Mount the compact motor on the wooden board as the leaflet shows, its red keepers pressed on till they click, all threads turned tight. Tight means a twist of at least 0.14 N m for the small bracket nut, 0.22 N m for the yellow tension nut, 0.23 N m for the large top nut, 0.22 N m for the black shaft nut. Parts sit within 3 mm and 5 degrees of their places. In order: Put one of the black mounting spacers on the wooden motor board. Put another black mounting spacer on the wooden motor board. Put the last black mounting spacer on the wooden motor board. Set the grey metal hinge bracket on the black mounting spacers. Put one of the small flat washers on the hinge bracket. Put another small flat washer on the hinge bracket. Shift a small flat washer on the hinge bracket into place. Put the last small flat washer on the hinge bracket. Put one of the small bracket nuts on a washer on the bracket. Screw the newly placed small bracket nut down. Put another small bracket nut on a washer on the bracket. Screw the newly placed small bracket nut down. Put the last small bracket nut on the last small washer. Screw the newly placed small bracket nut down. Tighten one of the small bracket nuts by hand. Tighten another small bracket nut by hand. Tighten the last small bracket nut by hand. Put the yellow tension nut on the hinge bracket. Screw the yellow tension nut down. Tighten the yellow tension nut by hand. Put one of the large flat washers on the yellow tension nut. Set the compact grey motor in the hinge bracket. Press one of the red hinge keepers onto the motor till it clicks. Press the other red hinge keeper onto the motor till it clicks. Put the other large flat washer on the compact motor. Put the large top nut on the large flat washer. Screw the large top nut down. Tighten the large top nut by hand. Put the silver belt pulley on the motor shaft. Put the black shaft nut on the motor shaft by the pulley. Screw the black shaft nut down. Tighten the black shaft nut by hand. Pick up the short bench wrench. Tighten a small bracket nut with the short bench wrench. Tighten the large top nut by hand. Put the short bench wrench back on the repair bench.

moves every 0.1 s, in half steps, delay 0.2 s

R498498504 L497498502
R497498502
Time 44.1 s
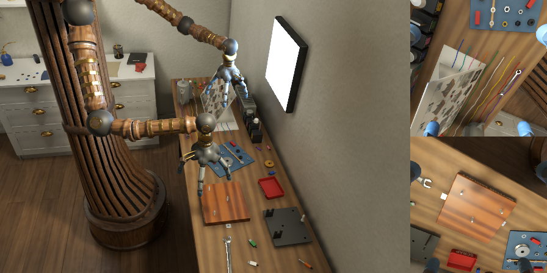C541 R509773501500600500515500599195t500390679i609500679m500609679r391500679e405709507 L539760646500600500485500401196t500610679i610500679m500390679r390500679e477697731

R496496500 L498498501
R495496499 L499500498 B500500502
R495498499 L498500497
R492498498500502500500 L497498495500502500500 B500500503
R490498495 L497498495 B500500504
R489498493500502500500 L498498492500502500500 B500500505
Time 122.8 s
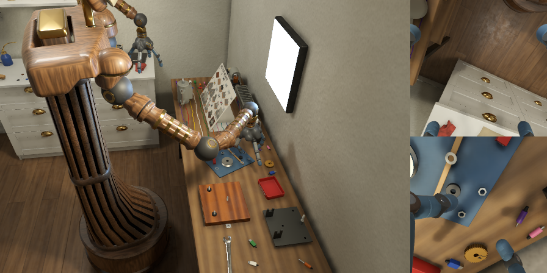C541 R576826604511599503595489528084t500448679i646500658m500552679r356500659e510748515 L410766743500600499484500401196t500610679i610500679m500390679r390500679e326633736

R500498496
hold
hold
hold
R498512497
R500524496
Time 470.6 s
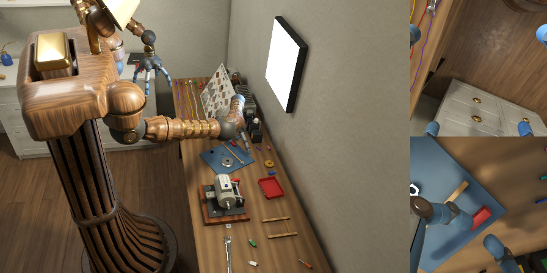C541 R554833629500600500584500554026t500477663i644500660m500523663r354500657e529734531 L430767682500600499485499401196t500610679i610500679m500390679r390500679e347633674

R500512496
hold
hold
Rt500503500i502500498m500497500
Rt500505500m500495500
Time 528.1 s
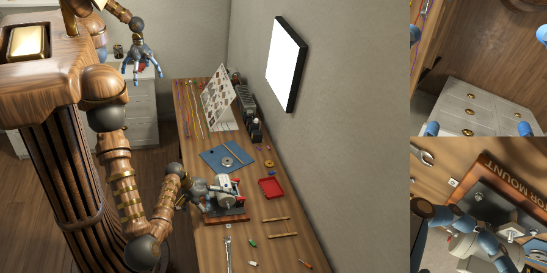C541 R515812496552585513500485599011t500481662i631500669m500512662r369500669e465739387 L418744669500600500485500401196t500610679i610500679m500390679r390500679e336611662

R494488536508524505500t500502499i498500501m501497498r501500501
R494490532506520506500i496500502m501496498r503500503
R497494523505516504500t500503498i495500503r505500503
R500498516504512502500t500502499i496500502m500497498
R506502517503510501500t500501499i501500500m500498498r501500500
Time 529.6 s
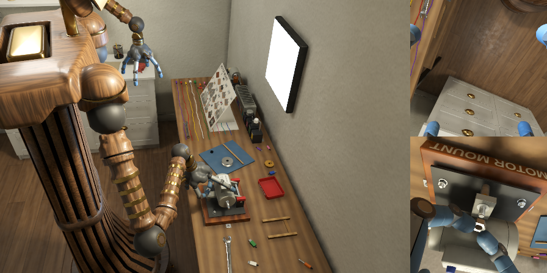C541 R517811513547588505532477592010t500481662i631500669m500511662r369500669e463758407 L418744669500600500485500401196t500610679i610500679m500390679r390500679e336611662

R505504501496502512500
R505504501494504513500
R504502500493504511500
R503504501495502510500
R500506500497500507500
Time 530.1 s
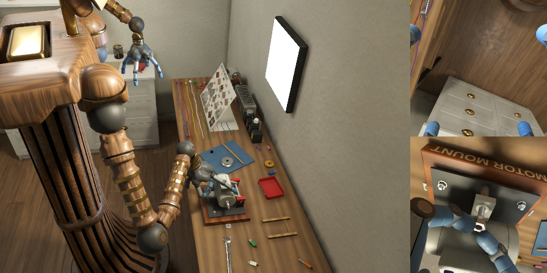C541 R518812513540592501535484592010t500481662i631500669m500511663r369500669e464760412 L418744669500600499485500401196t500610679i610500679m500390679r390500679e336611662

R499508498
hold
R500502496500500500500
hold
hold
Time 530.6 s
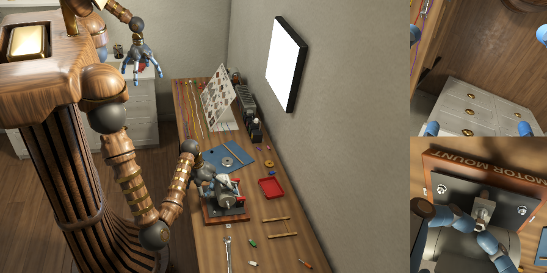C541 R518814513535594498536488592010t500481662i631500669m500511663r369500669e465762415 L418744669500600499485500401196t500610679i610500679m500390679r390500679e336611662

R499500498
R497504499
R497506499
R499504498e494506506
R499504498
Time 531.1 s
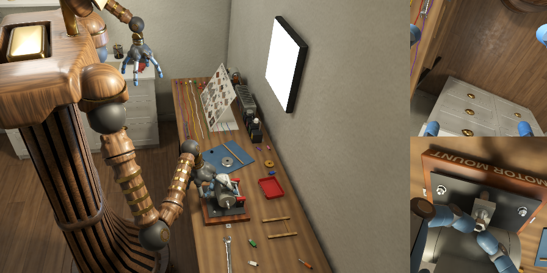C541 R518815514535594498536489592010t500481662i631500669m500511663r369500669e465762416 L418744669500600499485499401196t500610679i610500679m500390679r390500679e336611662

R499504498
R500504496m500497498
R500506496t500501500
R499506498
R499504498
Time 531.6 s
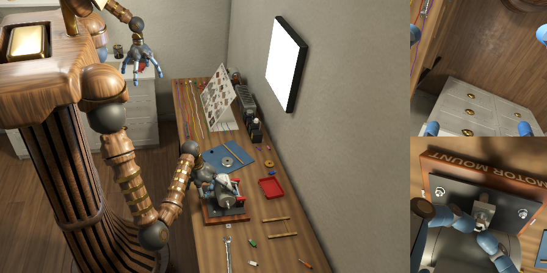C541 R518816513535594498536489593010t500481662i631500669m500511662r369500669e464763416 L418744669500600499485499401196t500610679i610500679m500390679r390500679e336611662

Rt500502499
hold
hold
Rt500501499m500499499
R499500494t500499500m500499500
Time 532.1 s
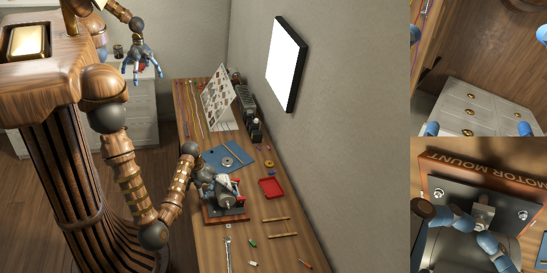C541 R518817514535594498536488593010t500481663i631500669m500511662r369500669e464763416 L418744669500600499485499401196t500610679i610500679m500390679r390500679e336611662

Rm500501500
R498500492t500498500m500502499
Rt500497500m500502499
Rt500496500m500502499
Rt500496500i506500496m500509499r494500496
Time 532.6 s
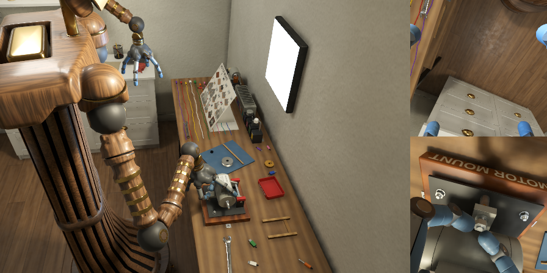C541 R518817513535594498536488592016t500479663i631500669m500514663r369500669e464762415 L418744669500600499485499401196t500610679i610500679m500390679r390500679e336611662

Rt500499500i510500493m500510499r490500493
Rt500501500i511500492m500506500r489500491
Rt500502500i508500494m500502501r492500493
Ri505500496r494500495
hold
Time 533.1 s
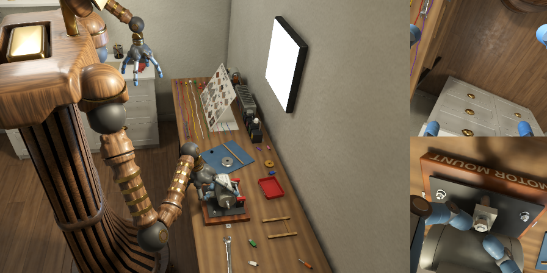C541 R518817513535594498536488593026t500477663i643500660m500522662r358500661e464762415 L418744669500600499485499401196t500610679i610500679m500390679r390500679e336611662

R499496498
R495484499i501500499
R491474501498500501500t500497500m500503500
R490478503495492503500t500491500m500509500
R490492506491482505500t500488503m500514504
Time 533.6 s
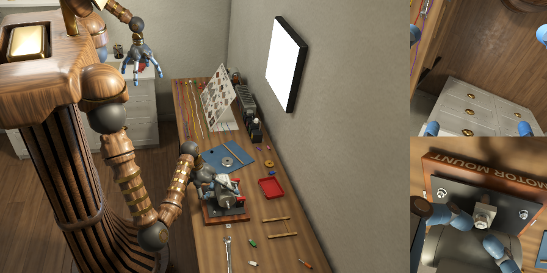C541 R517815513535594498536489593025t500477663i645500658m500522663r354500658e464762415 L419744669500600499485499401196t500610679i610500679m500390679r390500679e336611662

R487500510487474506500t500486509m500517512
R487504513485470507500t500485515m500518515
R485506514484468508500t500483512m500518511
R483504515484468508500t500483506m500517505
R483504518485468507500t500483501m500517501e533496527
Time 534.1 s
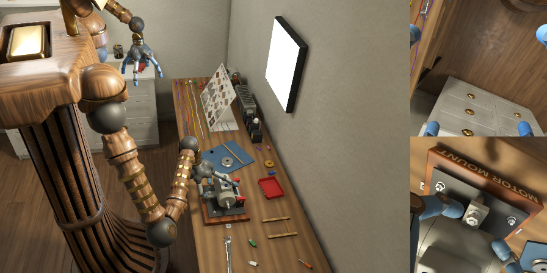C541 R514814516530595494513502599074t500454677i646500658m500548678r354500658e474760419 L419744669500600500485500401196t500610679i610500679m500390679r390500679e336611662

R483506515484470508500t500488500
R483504515484470508500m500507500
R483504515485468509500t500497500
R483506515486468508500
R482508516485468509500
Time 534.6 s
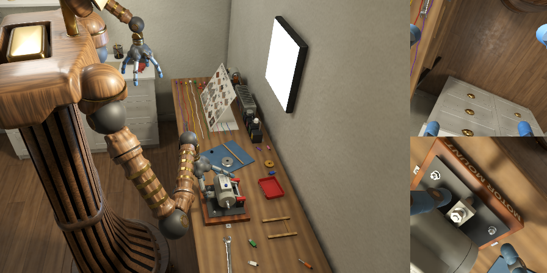C541 R509815521526596487482518597108t500436679i646500658m500564679r350499654e484758426 L418744669500600500485500401196t500610679i610500679m500390679r390500679e336611662

R483506515484470508500
R483504515484470508500
R483504515484468508500e551476537
R484504517486468508500e564460541
R485506514488472507500e566454539
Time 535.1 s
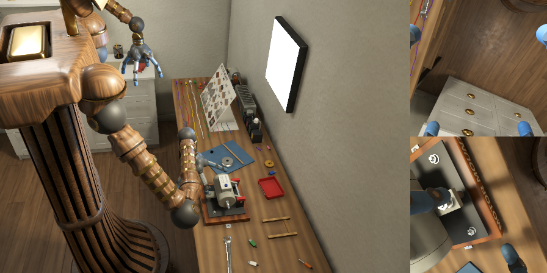C541 R505817525524595480453530583109t500436679i646500658m500564679r354500658e495754436 L418744669500600500485500401196t500610679i610500679m500390679r390500679e335611662

R487504510488476507500e559456539
R491502508491482505500e546464533
R493500504495488503500e531474524
R496500500e514488512
hold
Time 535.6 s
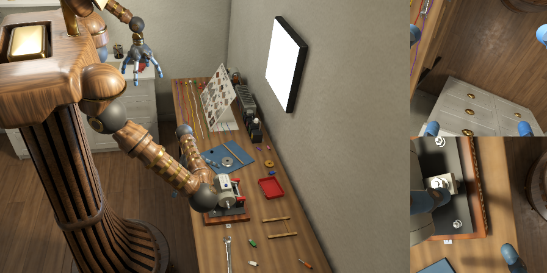C541 R502818529524594475436535568109t500436679i646500658m500564679r354500658e509743445 L419744669500600499485499401196t500610679i610500679m500390679r390500679e335611662

hold
R500510496
R501520495
R507516489
R514506484
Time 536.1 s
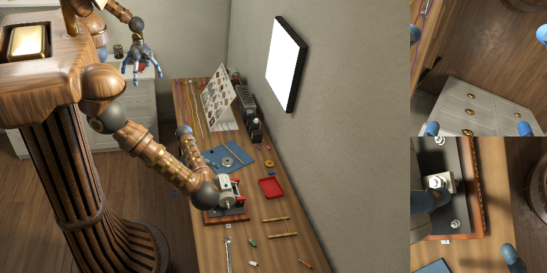C541 R502820528524594475435535568109t500436679i646500658m500564679r354500658e509743445 L418744669500600500485500401196t500610679i610500679m500390679r390500679e335611662

R515500491
R518500499501500502500t500496501
R522500498t500493501
R522500494t500491501
R519500486t500489502
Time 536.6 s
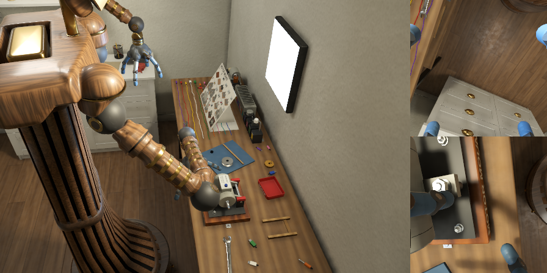C541 R506821528523594475435534568102t500443678i646500658m500564679r354500658e510742444 L418744669500600499485499401196t500610679i610500679m500390679r390500679e335611662

R514500477t500488502
R505500474t500489501
R495500473t500491501
R488498479
R483498484t500501500
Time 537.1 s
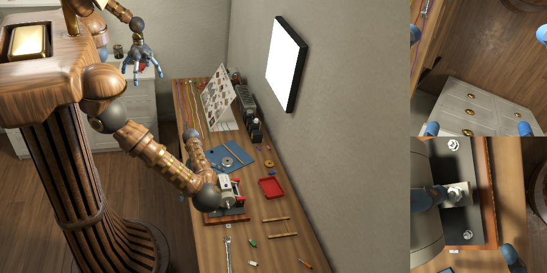C541 R509822523523594475435534568116t500429679i646500658m500564679r354500658e510740439 L419744669500600500485500401196t500610679i610500679m500390679r390500679e335611661

R482500490t500505499
R482500497t500506499
R482500501500500500500t500507499
R482500509t500509499
R487498513t500509499
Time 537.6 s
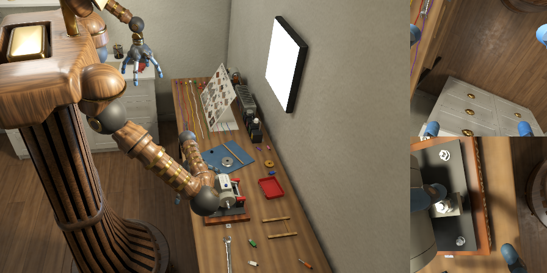C541 R505822521523594475435534568115t500429679i646500658m500564679r354500658e509741438 L419744669500600499485499401196t500610679i610500679m500390679r390500679e335611662

R493498519t500510499
R500498523t500511499
R508498525t500511499
R521500523
R528502516t500502500
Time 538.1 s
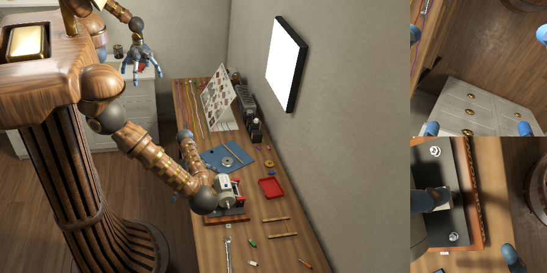C541 R502821525523594475437534570105t500440678i646500658m500564679r354500658e508743442 L418744669500600500485500401196t500610679i610500679m500390679r390500679e336611662

R523500503t500498500
R516498492t500495501
R512498486t500494501
R509498480t500492501
R503498477t500491501
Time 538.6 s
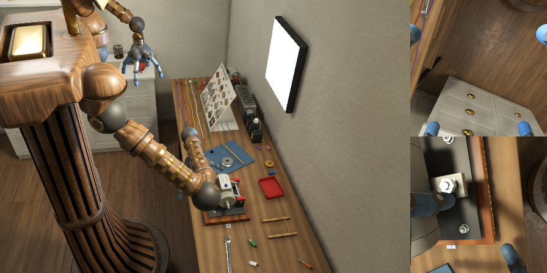C541 R508822527523594476435534568102t500443678i646500658m500564679r354500658e510741443 L419744670500600499485499401196t500610679i610500679m500390679r390500679e335611661

R498500473t500488502
R490500471t500486502
R481500469t500486502
R474500481t500495500
R477498493t500500499
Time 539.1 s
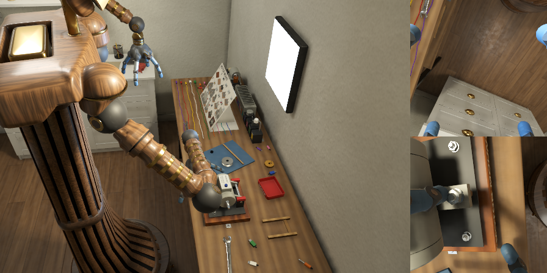C541 R508822522524594476434534567116t500429680i646500658m500564679r354500658e510740438 L419744669500600499485499401196t500610679i610500679m500390679r390500679e335611661

R481500504t500505499
R485500509t500506500
R489500513t500508500
R494500518t500510500
R501500521t500512499
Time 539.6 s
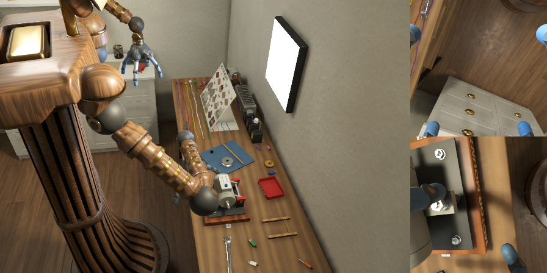C541 R503822522523594475435534568117t500428679i646500658m500564679r354500658e509741438 L419744669500600499485499401196t500610679i610500679m500390679r390500679e335611662

R508498525t500514499
R517498525t500514498
R529500520t500510498
R535500516t500508499
R530502503t500500501
